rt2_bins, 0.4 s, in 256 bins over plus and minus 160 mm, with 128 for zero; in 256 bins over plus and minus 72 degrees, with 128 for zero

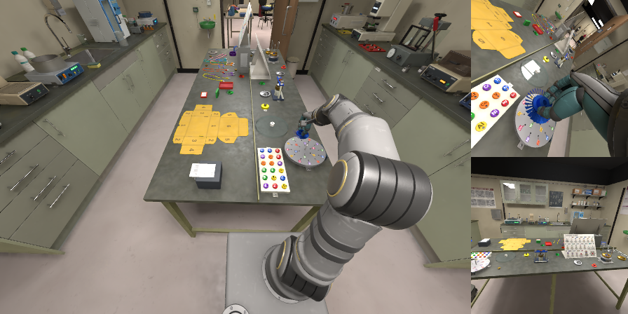R 527 -122 253, 6 0 -100, 100 0 6, 17, tips 13 23 104, 18 54 105, 4 51 105. Base. Head 0 50. Camera 17 159 688, 64 0 -77, 0 -100 0

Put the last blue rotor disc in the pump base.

0 128 128 128 128 128 128 248 128 128 128 128 128 128 128 128 128 128 33 128 128 128
